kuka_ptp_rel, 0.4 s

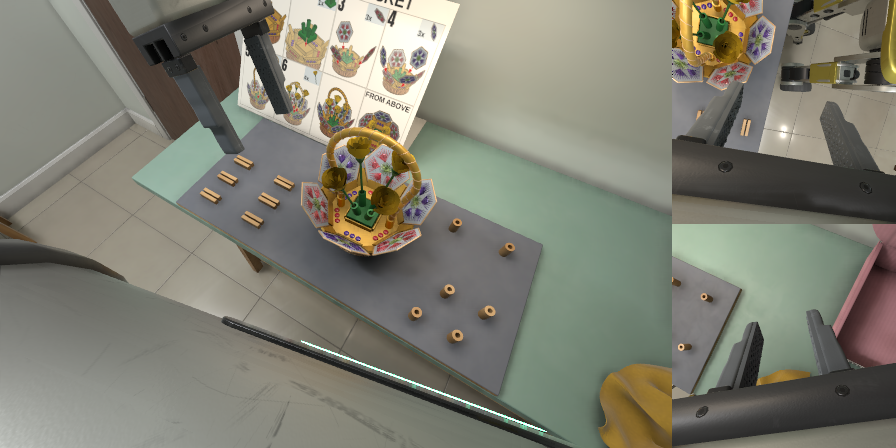R joints 84 108 -80 121 -78 58 -14, 369 -415 257, 52 24 -82, 42 -91 0, 40. L joints 104 66 -89 124 -55 85 -39, 304 173 296, -22 -38 -90, -97 18 16, 70. Torso joints 429. Base. Head 19 60. Camera 103 21 504, 47 16 -87, 32 -95 0

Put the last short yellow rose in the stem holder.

END
